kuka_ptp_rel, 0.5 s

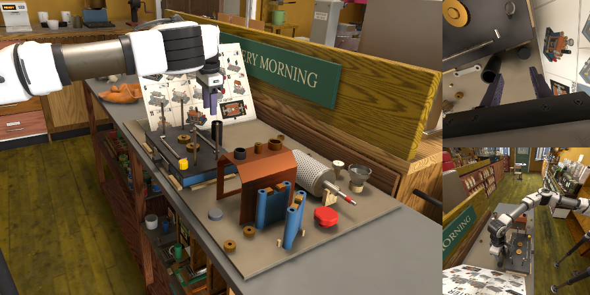R joints -1 96 -98 75 -84 80 -115, 733 393 121, 5 6 -100, -18 98 5, 48. Torso joints 663. Base. Camera 522 -588 494, 22 86 -46, 97 -24 2

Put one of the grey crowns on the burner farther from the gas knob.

PTP_REL {A1 -5.84, A2 -5.30, A3 -3.03, A4 -8.13, A5 -0.63, A6 -1.18, A7 4.57}
